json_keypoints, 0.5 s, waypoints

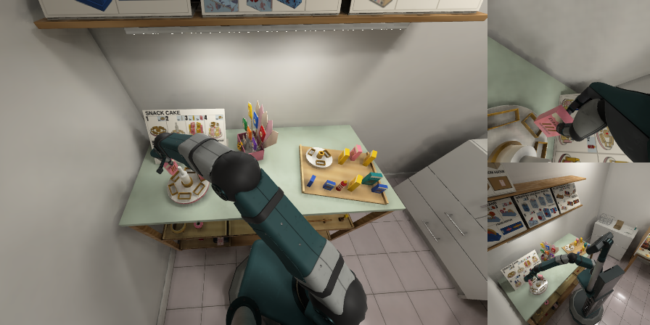R 325 681 159, 20 -2 -98, 11 99 0, 9, tips 15 30 124, 15 63 125, 7 45 65. Base. Head 19 54. Camera 9 196 774, 56 19 -80, 33 -95 0
{"arm": {"points": [301.0, 684.5, 276.9, 323.8, 667.2, 159.4, 327.0, 695.7, 159.4], "thumb": [15.4, 30.3, 124.5], "index": [15.1, 63.3, 125.5], "middle": [6.6, 44.6, 64.7]}, "base": [0.0, 0.0, 0.000], "head": [0.331, 0.934]}

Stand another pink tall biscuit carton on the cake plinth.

{"arm": {"points": [300.3, 688.7, 260.4, 322.0, 676.1, 142.7, 324.4, 696.0, 142.7], "thumb": [15.4, 35.8, 123.0], "index": [16.2, 57.5, 124.3]}, "base": [0.1, 0.0, 0.000]}
